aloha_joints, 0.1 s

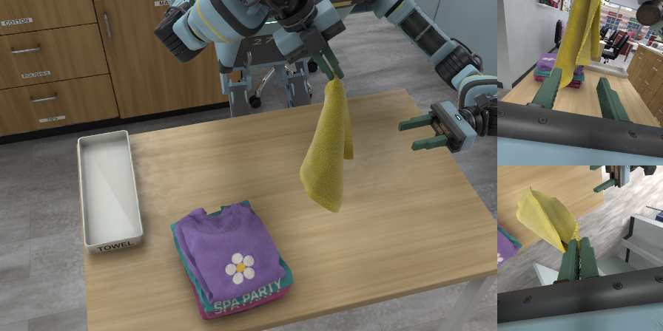R joints 143 15 -55 55 94 -101 52, 619 -77 1213, 25 50 -83, -1 86 52, 4. L joints 89 34 -37 78 -46 65 -66, 620 124 1009, 6 -100 1, -100 -6 0, 50. Torso joints 316. Base. Camera 1327 -414 1828, -64 16 -75, 24 97 1
[1.559, 0.598, -0.646, 1.358, -0.807, 1.133, -1.158, 0.46, 2.489, 0.261, -0.954, 0.954, 1.647, -1.759, 0.906, 0.04, 0.316, 0.000, 0.000, 0.000]

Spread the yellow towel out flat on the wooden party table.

[1.592, 0.532, -0.669, 1.286, -0.807, 1.186, -1.185, 0.43, 2.489, 0.262, -0.953, 0.955, 1.647, -1.759, 0.909, 0.01, 0.316, 0.000, 0.000, 0.000]
